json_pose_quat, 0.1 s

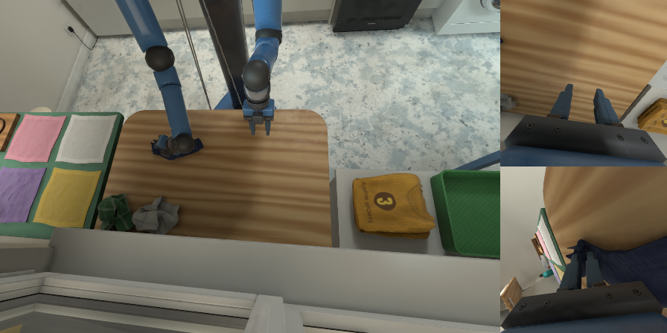R 453 -260 167, -18 -79 -59, 13 57 -81, 15. L 445 200 319, 24 -1 -97, 1 100 0, 41. Base. Camera 812 276 1028, -31 -14 -94, -8 99 -12
{"right": {"position": [0.453, -0.260, 0.167], "rotation": [0.051, -0.099, -0.886, 0.451], "gripper": 0.015}, "left": {"position": [0.445, 0.200, 0.319], "rotation": [0.121, 0.006, 0.993, -0.003], "gripper": 0.041}, "base": [0.000, 0.000, 0.000]}

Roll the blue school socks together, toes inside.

{"right": {"position": [0.454, -0.255, 0.171], "rotation": [0.051, -0.098, -0.886, 0.451]}}
